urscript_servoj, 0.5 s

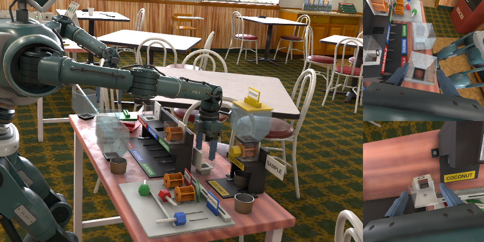R joints 88 31 -104 56 96 -77 20, 601 -270 84, 0 -1 -100, 8 -100 1, 80. L joints 101 60 -115 118 -48 49 -70, 351 113 168, -19 -69 -70, -96 27 0, 73. Torso joints 349. Base. Camera -77 -1553 667, 39 87 -31, 92 -38 8
servoj([1.5334, 0.5383, -1.8093, 0.9731, 1.6833, -1.3431, 0.3473]) # right
rq_move(69) # right
servoj([1.7668, 1.0426, -2.0104, 2.0635, -0.8367, 0.8596, -1.2299]) # left
rq_move(87) # left
set_torso([0.349])
set_base([0.000, 0.000, 0.0000])

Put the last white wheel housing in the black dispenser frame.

servoj([1.4879, 0.5241, -1.8058, 0.9447, 1.6680, -1.3073, 0.3372]) # right
set_base([0.000, 0.000, -0.0001])
